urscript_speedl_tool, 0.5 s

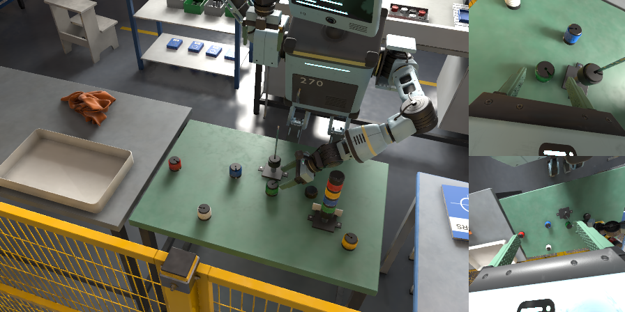R 103 764 1288, 0 100 0, 95 0 -30, 110. L 196 1173 1028, -71 69 11, 14 -1 99, 78. Base. Camera 2063, 1 72 70, 100 -1 0

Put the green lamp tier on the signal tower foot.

speedl(in_tool([0.000, 0.000, 0.000, 0.00, 0.00, 0.00]), a=5) # right
rq_move(0) # right
speedl(in_tool([-0.007, -0.001, 0.025, 0.00, 0.02, 0.00]), a=5) # left
rq_move(81) # left
set_base([0.000, 0.000, 0.000])
